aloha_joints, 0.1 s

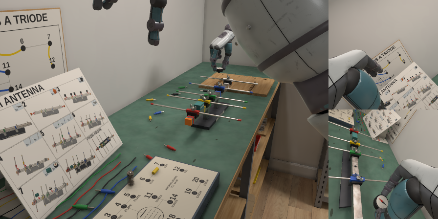R joints 71 63 -54 104 90 -60 -26, 681 -290 174, 1 2 -100, 55 83 2, 18, tips 21 31 153, 23 84 155, 9 56 78. L joints 34 58 28 114 69 -78 1, 625 548 452, 42 -7 -91, -89 16 -42, 119, tips 21 14 152, 30 -130 154, 6 -130 154. Torso joints 509. Base. Camera 286 1056 498, 42 -83 -37, -89 -45 0
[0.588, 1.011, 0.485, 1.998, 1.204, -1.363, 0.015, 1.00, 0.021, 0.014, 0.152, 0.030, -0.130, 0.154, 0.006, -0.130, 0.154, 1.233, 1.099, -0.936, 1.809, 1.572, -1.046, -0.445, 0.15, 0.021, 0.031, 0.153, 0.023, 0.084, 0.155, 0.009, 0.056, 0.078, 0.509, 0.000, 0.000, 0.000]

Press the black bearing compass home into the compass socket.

[0.584, 1.008, 0.486, 1.996, 1.204, -1.361, 0.012, 1.00, 0.021, 0.013, 0.152, 0.030, -0.130, 0.154, 0.006, -0.130, 0.154, 1.265, 1.039, -0.965, 1.797, 1.631, -1.112, -0.576, 0.03, 0.023, 0.043, 0.151, 0.024, 0.073, 0.152, 0.009, 0.056, 0.078, 0.510, 0.000, 0.000, 0.000]
